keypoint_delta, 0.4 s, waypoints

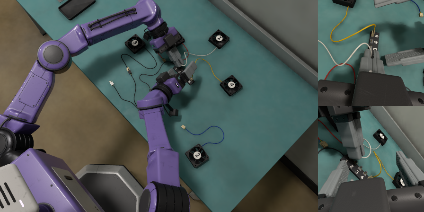R 74 853 421, 51 34 79, 66 -74 -10, 94. L 65 880 463, 52 62 -58, -75 0 -67, 4. Camera 921, -1 95 32, 100 1 0

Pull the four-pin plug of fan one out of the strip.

R500501502501500498501500498 L501507500503500503497500497
